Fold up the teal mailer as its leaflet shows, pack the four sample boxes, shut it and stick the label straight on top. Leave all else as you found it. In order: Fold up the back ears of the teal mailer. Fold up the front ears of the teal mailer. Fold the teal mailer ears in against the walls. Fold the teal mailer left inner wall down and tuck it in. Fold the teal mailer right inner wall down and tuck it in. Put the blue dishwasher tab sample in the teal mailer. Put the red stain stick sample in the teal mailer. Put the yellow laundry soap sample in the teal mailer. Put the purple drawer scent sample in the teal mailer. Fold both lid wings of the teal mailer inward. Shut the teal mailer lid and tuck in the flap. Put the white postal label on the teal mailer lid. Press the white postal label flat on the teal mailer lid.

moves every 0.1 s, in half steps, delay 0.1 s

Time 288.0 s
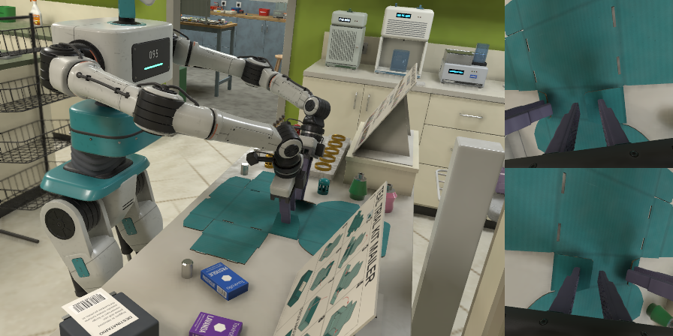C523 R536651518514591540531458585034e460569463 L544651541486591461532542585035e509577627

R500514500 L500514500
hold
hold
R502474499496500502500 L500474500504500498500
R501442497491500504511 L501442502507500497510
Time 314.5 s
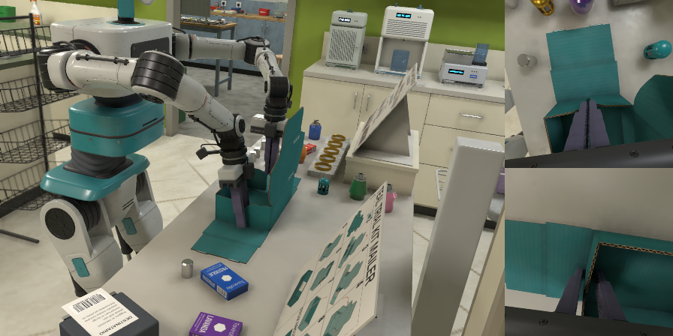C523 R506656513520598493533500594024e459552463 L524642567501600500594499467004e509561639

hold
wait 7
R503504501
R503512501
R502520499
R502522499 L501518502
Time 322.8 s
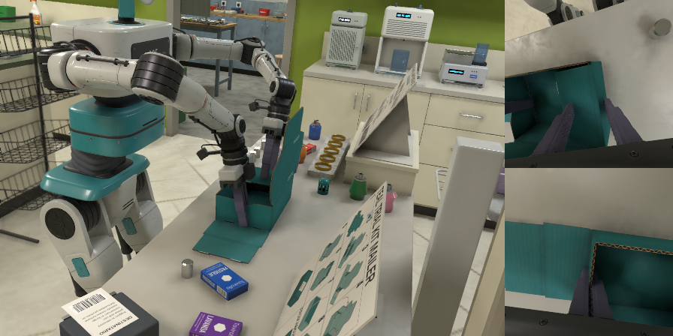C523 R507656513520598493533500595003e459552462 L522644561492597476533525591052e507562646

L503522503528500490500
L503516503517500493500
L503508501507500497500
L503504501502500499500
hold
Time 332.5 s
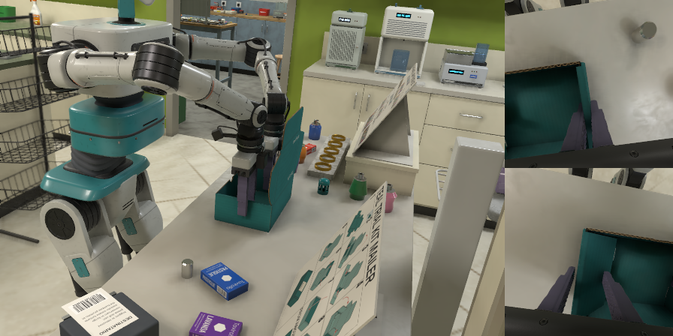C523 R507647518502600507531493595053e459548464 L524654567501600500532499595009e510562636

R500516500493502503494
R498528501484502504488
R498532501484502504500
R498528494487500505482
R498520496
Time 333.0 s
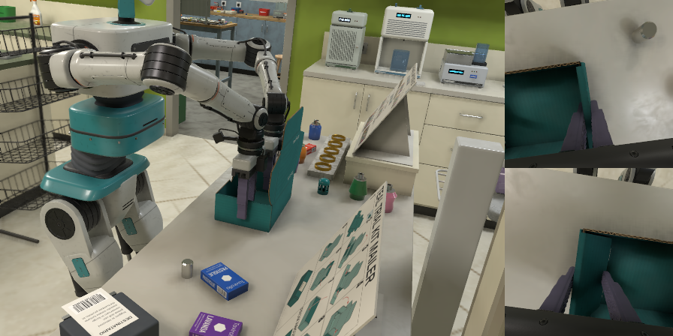C523 R506652517499600497533504594037e463549470 L524654567501600500532499595009e510562636

R498514501498500501488
R499508498
R497506497500500500490
R497502493503500501490
R495500489504500500490
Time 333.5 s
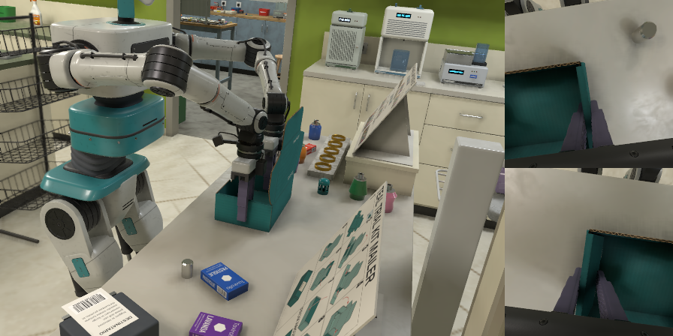C523 R506653515500600498532502595025e462549467 L524654567501600500532499595009e510562636

R495500489502500499500
hold
hold
R498500496497500503490
R498502496499500503490e502492506
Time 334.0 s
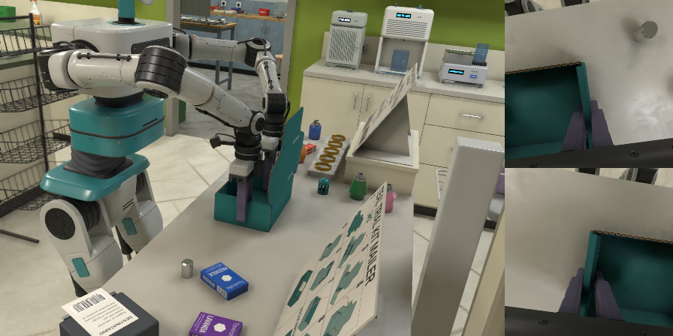C523 R505652514501600501533499595018e460549465 L524654566501600500533500595009e510562636

R500502500498500501492e503490507
Re506498508
R502504504
R502510504
R502518504500500500497
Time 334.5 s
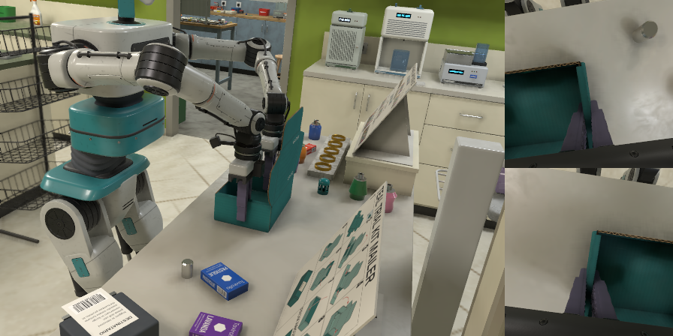C523 R505652513500600500533500594009e460548465 L524654566501600500533500595009e510562636

R502526504500500500497
R502532504500500500497
R502534504
R502528506501500502497
R502526506503500501497
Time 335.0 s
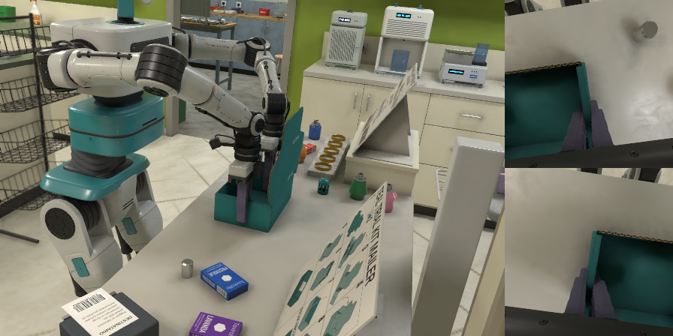C523 R505653513501600499533501594009e461549466 L524654566501600500532500595009e510562636

hold
R502524506503500501521 L498516501501498502521
R502514506 L498510501
R502506506 L498504501
R502504506
R499502503 L500496500
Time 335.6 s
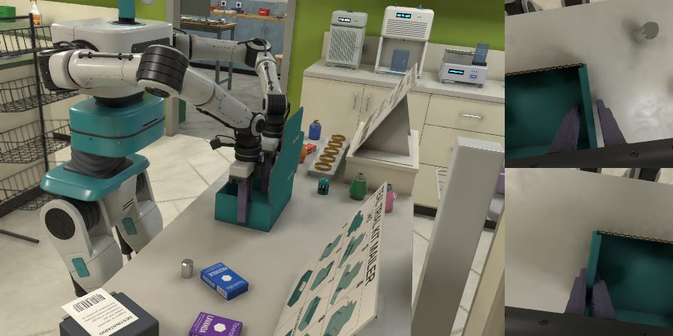C523 R505653514501600499533500594009e461549466 L523654566500600500532500595030e510563636

hold
R499498503 L501496502
R499484503 L501484502
R500466500501500502506 L500468500
R497442497e496490495 L499444503e498468510
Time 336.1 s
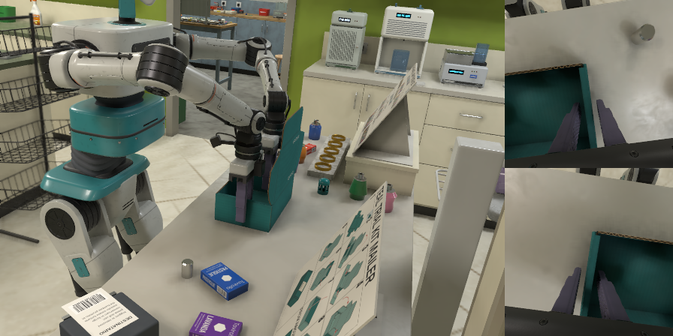C523 R505650514500600500533500594032e460547465 L524650566500600500532500595030e509560637

R493422488500502500510e476454484 L500426511500498500506e495458519
R485420465500504500500e462442472 L508420529500492500500e489460537
R477430440500508500519e447456455 L516430554500488500516e485468552
R467454412500514500500e433476439 L529452579500482500500e475480569
R462476388498516501514e422490433 L538474601501476502508e469492580
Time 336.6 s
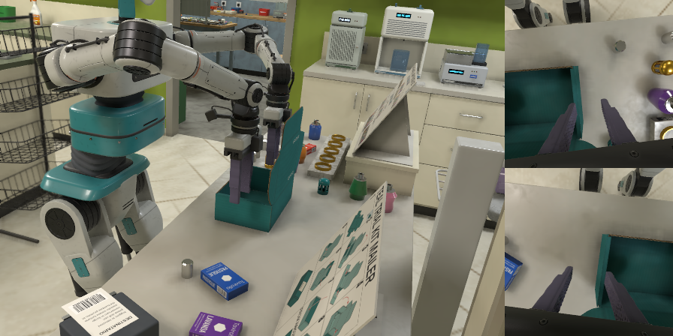C523 R500631501501600500539500592061e447536454 L527631578501600500523500597046e505551649

R465490376501520502500e419502436 L545486613501470502500e463500583
R473496373501524502504 L547492617500468500504e459502578
R485504370498530501500e434530452 L549498618502464499500
R496512372498534501500e450538462 L553502617503458501500
R505518381499534503500 L557506615503454501500
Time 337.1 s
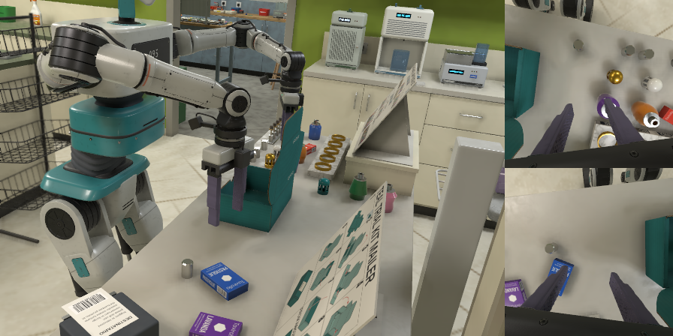C523 R495631466500600501561499579079e428542439 L540629610500600499490501599058e494552669

R510516398498530501500 L557510617502450499500
R509510429497522499500 L556510618500448500500
R505506455498512501500 L557508615500448500500
R504504479498506501500 L557508615502450499500
R502502495 L556508613502450499500e500500500
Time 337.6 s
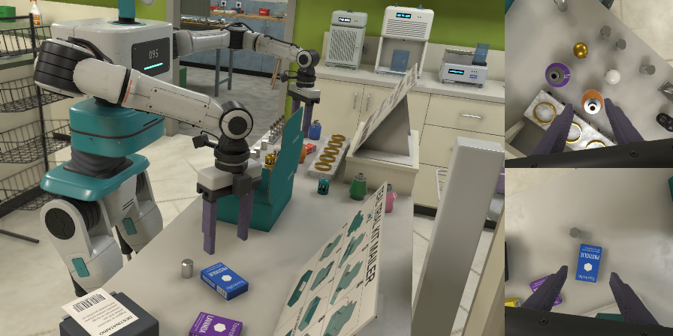C523 R496633448500600501574500567079e425545437 L555631642499600499444500583058e489556676

L551508602501454497500
L546506585501462497500
L532504560502474499500
L519502535502484499500
L511502515
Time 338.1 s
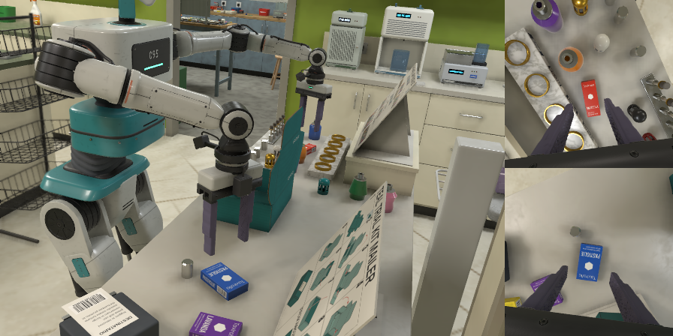C523 R496633448500600500574500567079e425545437 L565633663500600499421500561058e491556674

L503502503502498499500
hold
L500500500
hold
R495506504
R491516510
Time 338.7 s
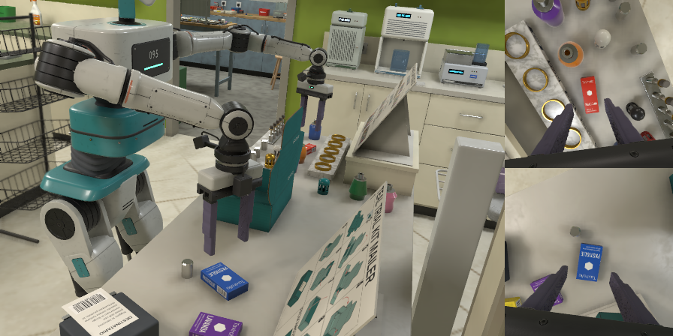C523 R496633449500600500574500567079e425545437 L565633664500600500421500561058e491557673

R489538511
R490558508e500532494
R493568505
R498568501
R500560500
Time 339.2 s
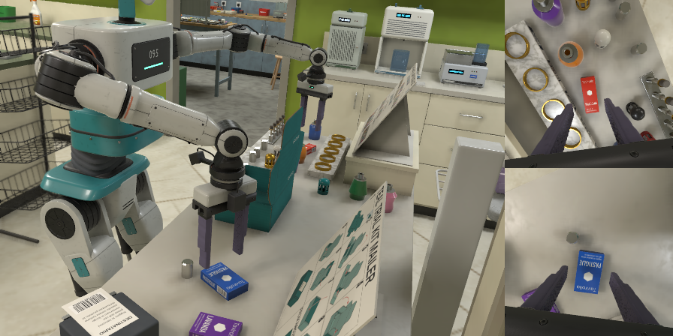C523 R494647451499600500574500567079e427552436 L565633663500600500421500561058e491556673

R500548500
R500532500
R500520500499500498465
R502510499
R500504500500500500500
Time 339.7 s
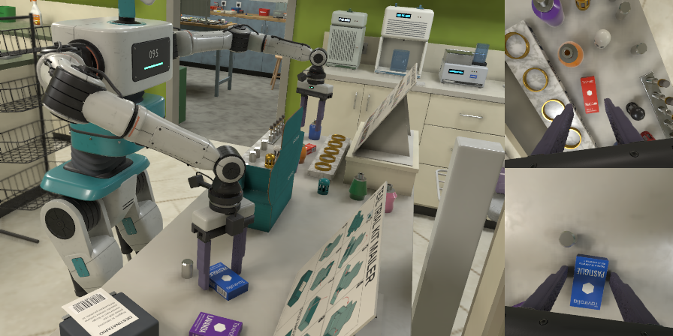C523 R494657451500600500574500567079e428556437 L565633663500600500421500561058e491556673

hold
hold
hold
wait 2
R500496500
R500484500
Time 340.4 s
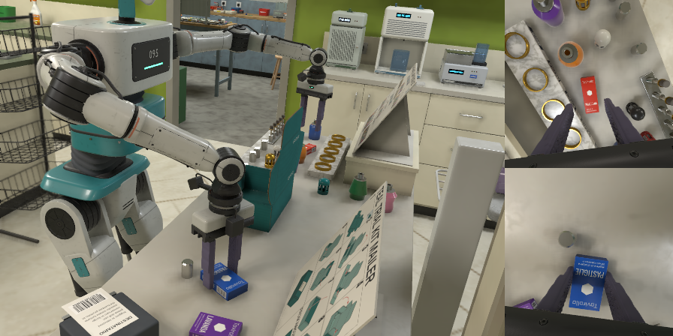C523 R494657451500600500574500567055e428556437 L565633663500600500421500561058e491556673

R500466500
R501440502 L500500500
R500416506500498500500
R499410524500492500500e487458501
R498416546501486502500
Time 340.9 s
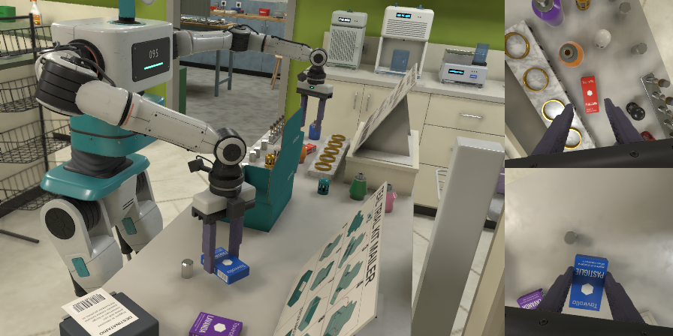C523 R494642452501600500573500568055e424549436 L565633663500600500421500561058e492556673

R499438576501476502500
R501460601501468502500
R505480617500468500500
R513490625500470500500e563480537
R525496626503476501500
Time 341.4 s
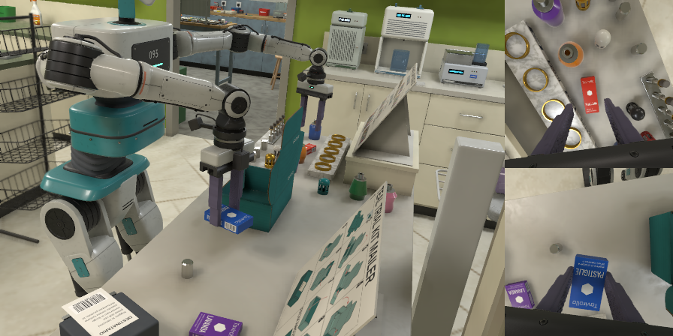C523 R494629477500600499554501584055e434542442 L565633663500600500421500561058e492556673

R535498626502484499500
R541500624502488499500
R543500623502488499500e583496580
R545500624502488499500
R547500623501490497500
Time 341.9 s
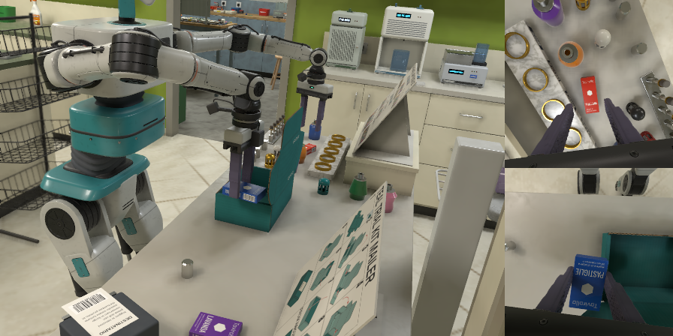C523 R504629512499600500540501592055e457541463 L565633663500600500421500561058e491556673

R545504622501492497500
R545506618501492497500
R544510605502494499500
R540510590502496499500e533516588
R528510562501498497500
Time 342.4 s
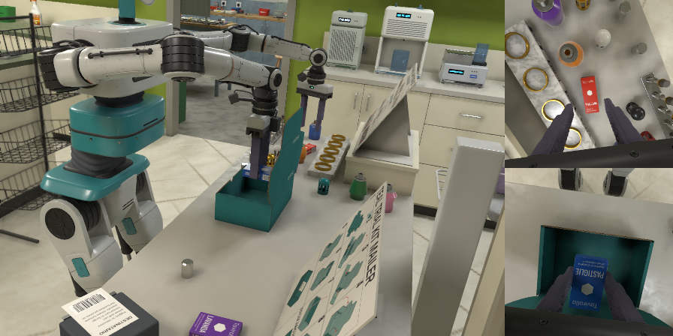C523 R516631543498600500533501594055e471546490 L565633663500600500421500561058e491556673

R519508535
R511506515
hold
hold
hold
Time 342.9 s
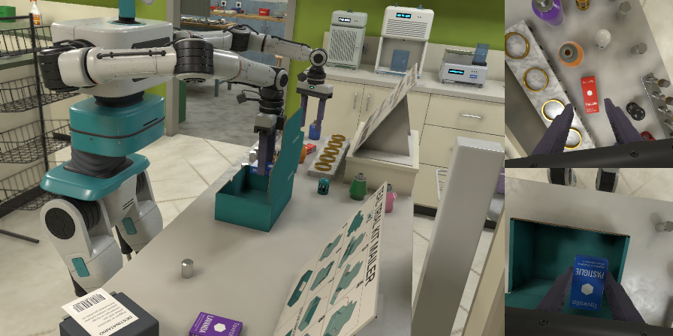C523 R519633551500600500533500594055e472548495 L565633663500600500421500561058e492556673

hold
R502510499 L501512502
R502526499 L501526502
R501548502 L502546504
R501562502 L502562504
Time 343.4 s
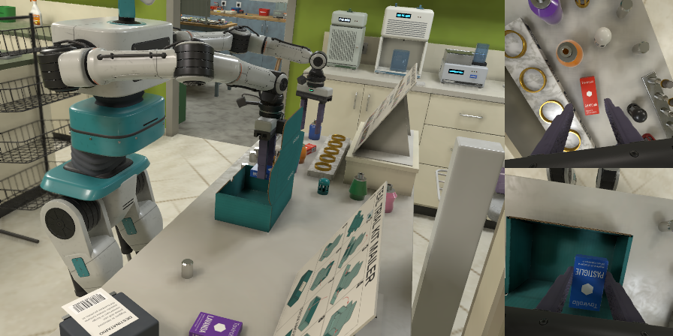C523 R519638551500600500533500594055e472551495 L566639664500600500421500561058e492558673

R503568501 L500566504
R501566502 L502560504
R500554500 L501550502
R500540500 L500542500
R501524502 L500530500501502497500
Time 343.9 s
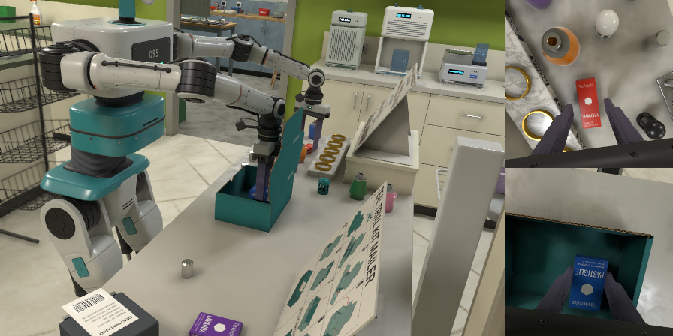C523 R519654551500600500533500594055e473561498 L566654665500600500421500561058e494565670

R501514502500500500514 L500518500501502497465
R500506500 L500508500500500500500
L500502500
hold
hold
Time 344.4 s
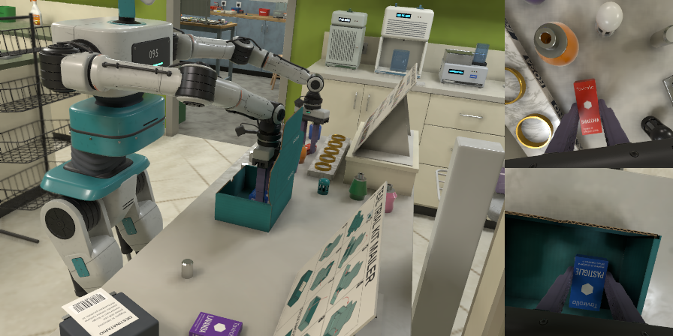C523 R520656551500600500533500594069e473562498 L566657665500600500421500561035e494566670

hold
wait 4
R500498500 L500496500
R500484500 L500484500
R498466501 L500466500e497480508
R497440497e498458490 L499438498e492468512
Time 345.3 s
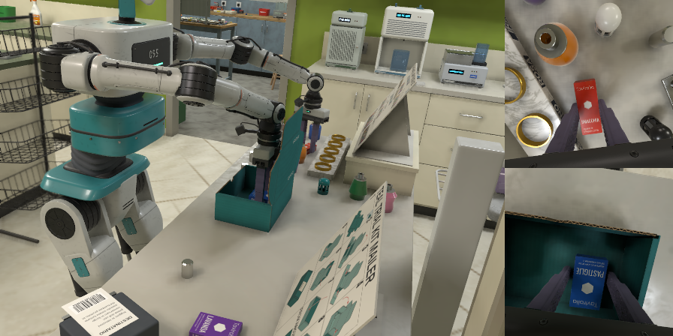C523 R520654551500600500533500594069e473560497 L566654665500600500421500561035e494564671

R494418492e495444483 L497416493500502500500e487464516
R489412474 L488410477500510500500
R477424451500502500503 L477420455500520500500
R469446420 L465444428501532502500
R461472395499502503505 L454468404501542502500
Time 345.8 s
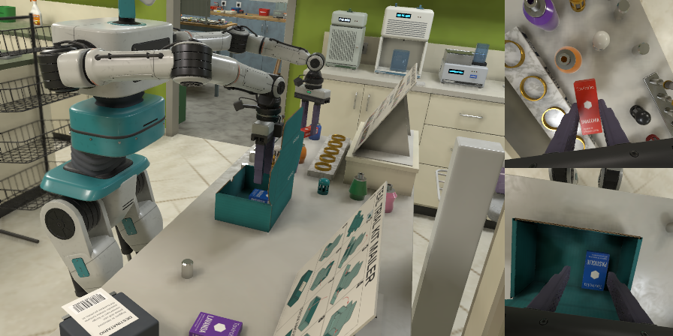C523 R516633543501600500534499594069e469545484 L562633658501600500428501570035e489556676

R456488380499502503500 L447484388499548503500e498488501
R453494372 L444490381498550501500e506488493
R451496371 L443494379498552501500e515488483
R451496373501502502505 L443496379499554503500
R453496372e415496416 L445496378499552503500
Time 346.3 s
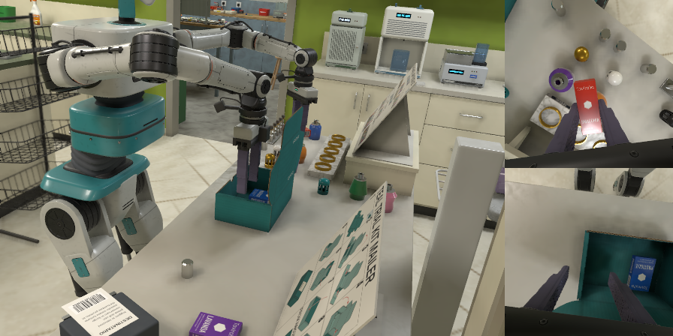C523 R504630510501600500535499594079e451542455 L548630626501600501468500595035e491553673

R455498371498502501500e413498428 L442496377498550501500
R459498370496504500500e410504436 L444496376498546501500
R462500368494504496500e410510445 L448498376500540500500
R471502367492504492500e409510453 L452500375500534500500
R475504367492506490500 L452502375498530501500
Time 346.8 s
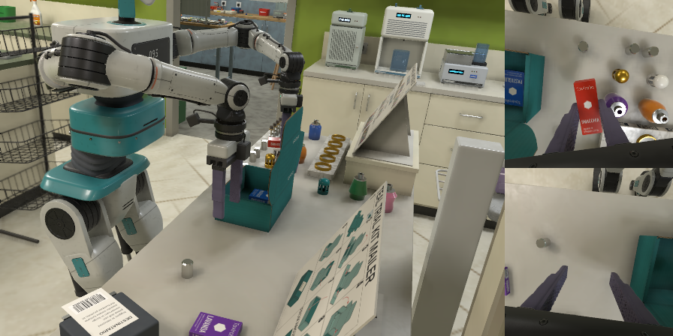C523 R493629474504600499537500593079e425543437 L533629592501600501511499599035e502550656

R479506366493506488500 L455504376498528501500
R482506364492506486500 L457506377498524501500
R482506364489508485500 L464510387498516501500e522502402
R483506366489508485500 L471512404498510501500e513500412
R483506366489506485500 L481510434
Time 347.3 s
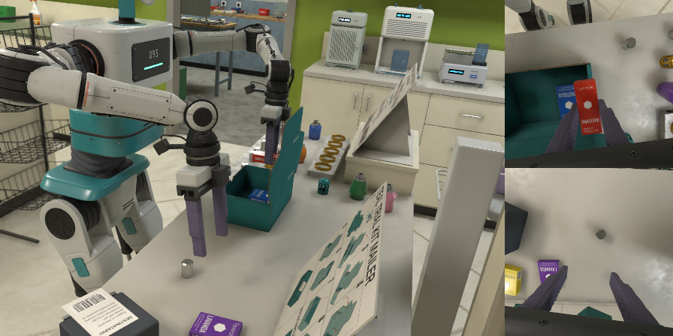C523 R488631437516598491543501590079e402551431 L522631559500600501532499595035e510551630

R483506366491506484500 L489508459
R483506366491508484500 L496504480
R484506368491508484500
R485504381492506486500
R486504400493506488500e492502501 L501500502500502500500
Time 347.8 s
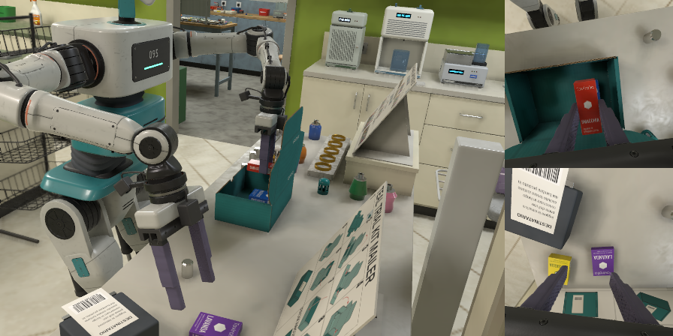C523 R484633400529594483549500587079e392556430 L520632551500600500533500594035e510551625

R492504430494504490500
R497500456495502493500
R498500479
hold
hold
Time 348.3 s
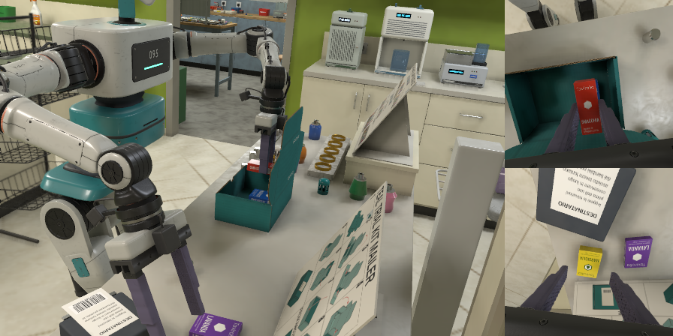C523 R482633386535592479551500586079e391556430 L520632551500600500534500594035e510552625

hold
R504512498499500498500 L500512500
R508526494498500496500 L500530500
R514546492498502496500 L500552500
R520560490498502494500 L500564500
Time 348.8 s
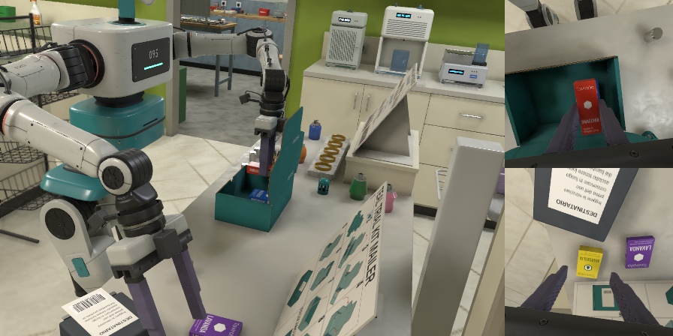C523 R483637385536591478551500586079e394557430 L520637551500600500534500594035e511555624

R521562487496500495500 L500562500
R521556487497500497500 L500550500e501520493
R520546490 L500532500
R515538489499500498500 L500518500500500500514
R512526493
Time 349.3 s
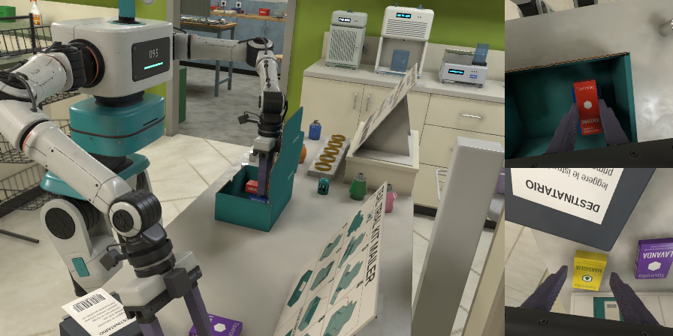C523 R489652382538589477552500586079e404561430 L520650551500600500534500594035e511561622

R507516495500500500466
R503506497 L500502500
R500502500
hold
hold
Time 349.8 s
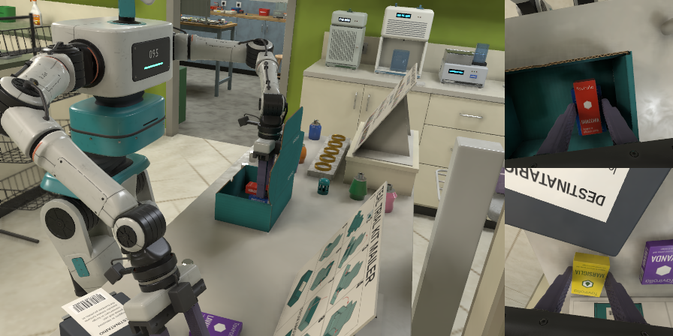C523 R490655381539589477552500586057e406562430 L520651551500600500534500594049e511561622

R500500500
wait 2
L500496500
L500486500
R500498500 L498472501
R500486500 L499450503500502500500
R500466500 L502430510500506500500
